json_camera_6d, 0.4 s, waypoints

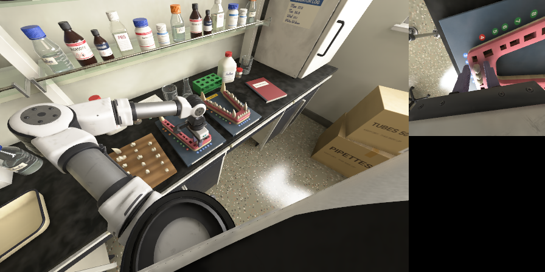R -33 29 666, 0 61 79, -60 -63 49, 30. Base. Camera 611, 0 -61 -79
{"arm": {"position": [-0.033, 0.029, 0.666], "rotation": [-0.796, 0.478, -0.370, -0.605, -0.629, 0.489], "gripper": 0.030}, "base": [0.000, 0.000, 0.000]}

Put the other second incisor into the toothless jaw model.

{"arm": {"position": [-0.036, 0.009, 0.636], "rotation": [-0.797, 0.478, -0.370, -0.605, -0.629, 0.489], "gripper": 0.030}, "base": [0.000, 0.000, 0.000]}
